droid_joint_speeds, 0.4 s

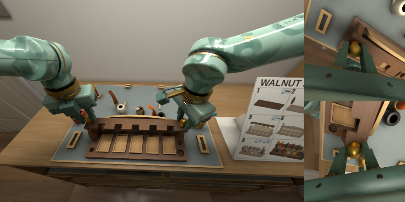R joints 138 27 -118 124 -90 78 125, 402 -97 135, 0 0 -100, 89 46 0, 32. L joints 138 55 -120 131 132 -92 115, 402 226 137, 0 0 -100, 31 -95 0, 24. Torso joints 221. Base. Camera 198 3 454, 68 2 -73, 3 -100 0

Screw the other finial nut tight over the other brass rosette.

[0.00, 0.00, 0.01, 0.00, 0.00, 0.01, -2.02, 0.71, -0.05, 0.02, 0.06, 0.01, 0.00, -0.04, -0.28, 1.00, 0.000, 0.000, 0.000, 0.000]
